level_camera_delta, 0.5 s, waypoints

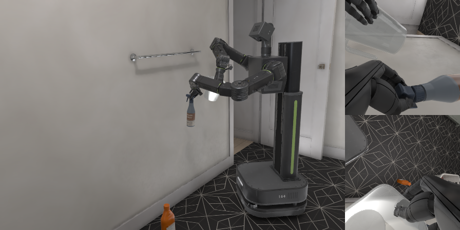R 284 297 1767, -32 78 54, -3 56 -83, 0, tips 13 36 105, 18 46 106, 4 44 104, -11 40 102, -24 41 92. L 110 344 1734, -51 74 44, -64 2 -77, 15, tips 12 -26 104, 16 -53 105, 3 -53 104, -11 -52 102, -24 -51 92. Camera 1222, -2 26 97, 100 6 0

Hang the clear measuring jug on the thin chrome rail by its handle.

R499499500500500500501t503531483i497476486m500493496r501497498l500500500 L491439530501507502485t502464480i501522490m501510496r501505498
